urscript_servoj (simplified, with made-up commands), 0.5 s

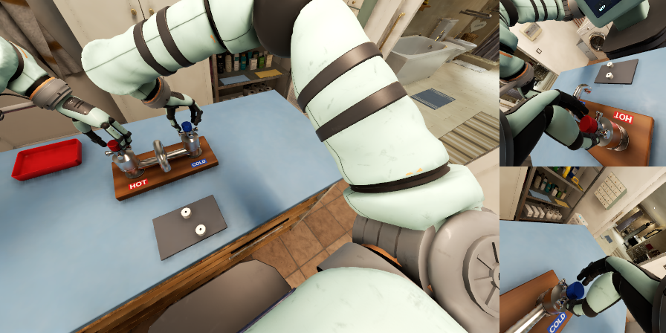R joints 127 30 -114 78 140 -112 174, 558 -95 147, 0 0 -100, 27 -96 0, 36, tips 13 15 104, 20 64 106, 5 64 105. L joints 92 40 -60 60 157 -112 -41, 558 86 146, -1 -1 -100, 49 87 -1, 36, tips 12 -15 105, 20 -64 106, 6 -63 105. Torso joints 212. Base. Camera 149 -40 466, 49 -36 -79, -49 -87 8
right: servoj([2.2224, 0.5221, -1.9946, 1.3680, 2.4419, -1.9606, 3.0341])
right: rq_move(140)
right: set_thumb([0.013, 0.015, 0.104])
right: set_index([0.020, 0.064, 0.106])
right: set_middle([0.005, 0.064, 0.105])
left: servoj([1.5992, 0.6957, -1.0506, 1.0427, 2.7457, -1.9609, -0.7127])
left: rq_move(141)
left: set_thumb([0.012, -0.015, 0.105])
left: set_index([0.020, -0.064, 0.106])
left: set_middle([0.006, -0.063, 0.105])
set_torso([0.212])
set_base([0.000, 0.000, 0.0000])

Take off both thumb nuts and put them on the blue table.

right: servoj([2.2329, 0.5160, -2.0112, 1.3650, 2.4509, -1.9467, 3.0225])
right: rq_move(173)
right: set_thumb([0.013, 0.020, 0.104])
right: set_index([0.020, 0.058, 0.105])
right: set_middle([0.006, 0.059, 0.105])
left: servoj([1.6014, 0.6959, -1.0524, 1.0465, 2.7400, -1.9593, -0.7112])
left: rq_move(178)
left: set_thumb([0.013, -0.021, 0.105])
left: set_index([0.020, -0.058, 0.106])
left: set_middle([0.006, -0.058, 0.106])
set_base([0.000, 0.000, -0.0001])
